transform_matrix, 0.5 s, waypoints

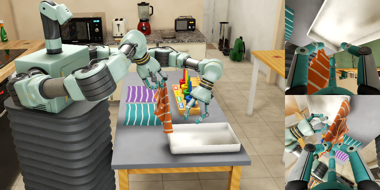R 444 102 292, 24 47 -85, -96 0 -27, 0, tips 0 -10 144, 2 4 141, -8 2 143. L 563 197 114, -31 -36 -88, 94 3 -35, 50, tips 0 33 147, 29 -17 147, -28 -16 146. Base. Camera 799 -933 739, -35 84 -41, 93 37 -3
right matrix: 0.126 -0.963 0.239 0.444 -0.882 0.001 0.471 0.102 -0.454 -0.270 -0.849 0.292; gripper: 0.000; thumb: 0.000 -0.010 0.144; index: 0.002 0.004 0.141; middle: -0.008 0.002 0.143
left matrix: -0.153 0.937 -0.313 0.563 0.934 0.033 -0.355 0.197 -0.323 -0.346 -0.881 0.114; gripper: 0.050; thumb: 0.000 0.033 0.147; index: 0.029 -0.017 0.147; middle: -0.028 -0.016 0.146
base: 0.000 0.000 0.000

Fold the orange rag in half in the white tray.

right matrix: 0.183 -0.955 0.234 0.444 -0.879 -0.052 0.474 0.103 -0.441 -0.292 -0.849 0.292; gripper: 0.026; thumb: 0.000 0.013 0.128; index: -0.020 -0.012 0.119; middle: 0.021 -0.012 0.118
left matrix: -0.152 0.938 -0.313 0.563 0.934 0.033 -0.356 0.197 -0.323 -0.346 -0.881 0.114; gripper: 0.051
